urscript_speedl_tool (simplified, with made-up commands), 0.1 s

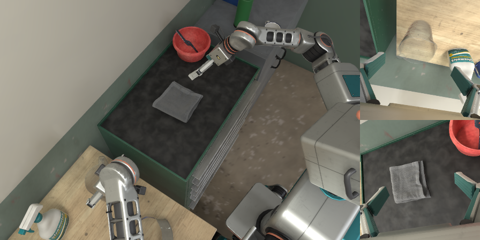R 86 955 772, -56 82 13, 51 22 83, 144. L -244 951 286, -36 91 22, -52 0 -86, 144. Camera 1126, 0 88 48, 100 0 0

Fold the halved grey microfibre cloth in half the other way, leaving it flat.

halt
